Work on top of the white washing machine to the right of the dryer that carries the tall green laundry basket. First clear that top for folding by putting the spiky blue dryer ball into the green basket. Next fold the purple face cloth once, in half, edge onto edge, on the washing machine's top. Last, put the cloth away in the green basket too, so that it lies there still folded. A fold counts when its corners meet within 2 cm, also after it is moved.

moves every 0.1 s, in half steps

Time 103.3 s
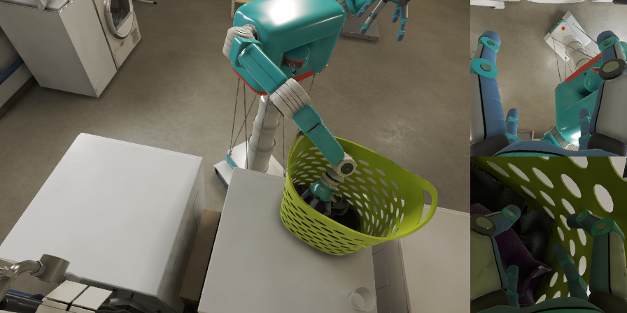C555 R581728350460579454421496561053t500450623i536500623m500517623r427500623e552642402 L614604442500600500417500444126t500573623i573500623m500427623r427500623e649585496

R498498501
hold
hold
hold
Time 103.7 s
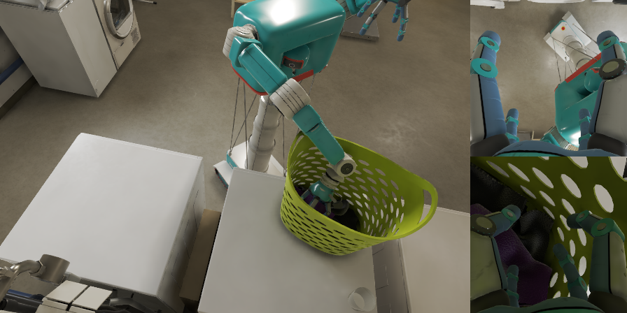C555 R581728350460579454421496561053t500450623i536500623m500517623r427500623e552642402 L614604442500600500417500444126t500573623i573500623m500427623r427500623e649585496

hold
hold
hold
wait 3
Re513494506
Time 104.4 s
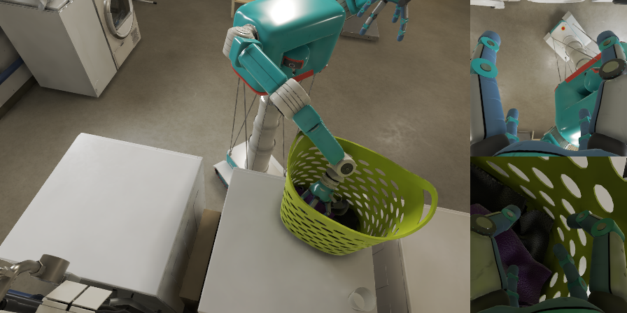C555 R581728350460579454421496561053t500450623i536500623m500517623r427500623e552642402 L614604442500600500417500444126t500573623i573500623m500427623r427500623e649585496

Re521486514 Le503496501
Re526484517
Re525486517
Re525488517
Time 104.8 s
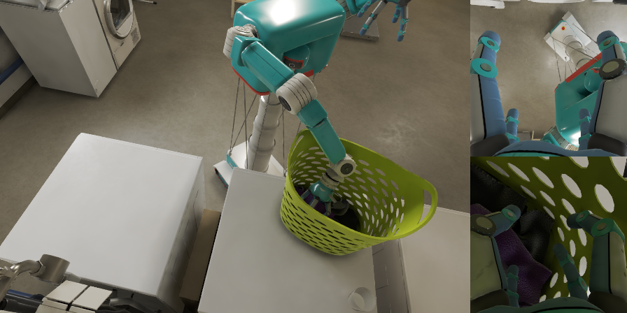C555 R581729350460579454421496561053t500450623i536500623m500517623r427500623e557639406 L614605442500600500417500444126t500573623i573500623m500427623r427500623e649585497

hold
hold
hold
R498482501
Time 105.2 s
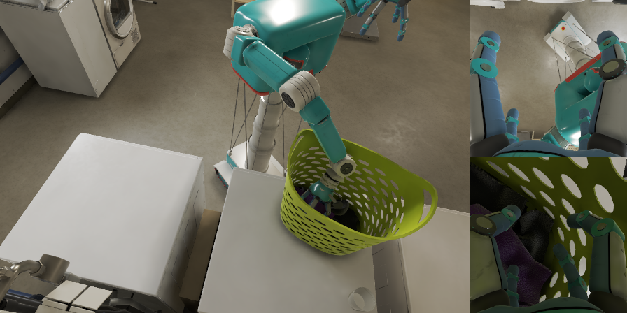C555 R581729350460579454421496561053t500450623i536500623m500517623r427500623e558638407 L614604442500600500417500444126t500573623i573500623m500427623r427500623e649585497

R499468503502500499500e487480492
R508462510506500494500e474474485
R517464520513500487500e464476480
R527470531520498483500e457482478
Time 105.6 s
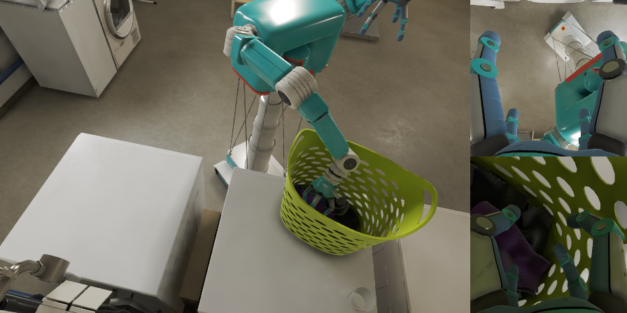C555 R583722352464583458421496561053t500450623i536500623m500517623r427500623e553633404 L614604442500600500417500444126t500573623i573500623m500427623r427500623e649585497

R533474537523498480500e463484483
R534476539524498477500
R534480539524498477500
R521486525515498487500
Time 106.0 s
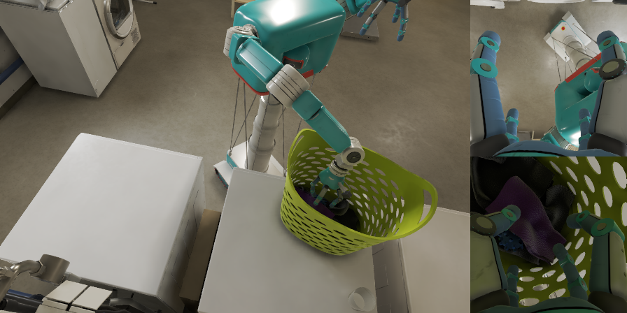C555 R591717360480594473419499559053t500450623i536500623m500517623r427500623e546629401 L614604442500600500417500444126t500573623i573500623m500427623r427500623e649585497

R505494509
hold
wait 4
R499498503
hold
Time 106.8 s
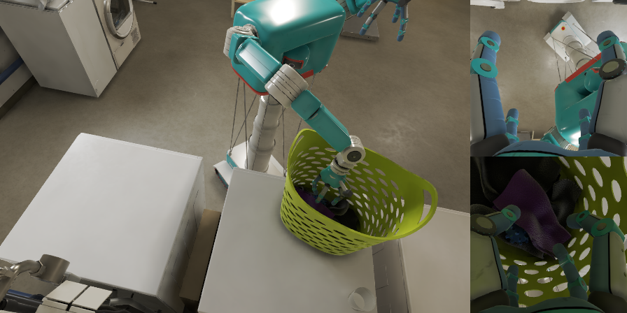C555 R592717361481595475419499558053t500450623i536500623m500517623r427500623e546629401 L614604442500600500417500444126t500573623i573500623m500427623r427500623e649585497

R498498501
hold
R498490501501500497500i513500500m500516501r514500502
R494454496498500494500t500493500i520500500m500540500r516500500
R490414489498498492500
